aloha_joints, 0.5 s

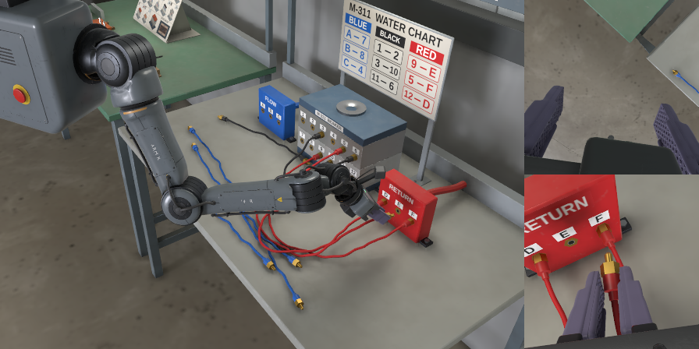R joints -10 21 71 89 -46 -49 -148, 269 -794 895, 47 -52 -71, -73 -68 1, 18. L joints 143 -3 132 71 78 61 -144, 535 397 1316, 0 0 -100, 0 -100 0, 94. Torso joints 463. Base. Camera -764 -975 1771, 72 36 -59, 44 -90 -1
[2.492, -0.052, 2.309, 1.245, 1.358, 1.063, -2.515, 1.00, -0.171, 0.359, 1.241, 1.554, -0.802, -0.857, -2.587, 0.19, 0.463, 0.000, 0.000, 0.000]

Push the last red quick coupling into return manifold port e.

[2.490, -0.053, 2.308, 1.246, 1.357, 1.061, -2.517, 1.00, -0.205, 0.552, 1.056, 1.245, -0.851, -0.548, -2.643, 0.00, 0.464, 0.000, 0.000, 0.000]
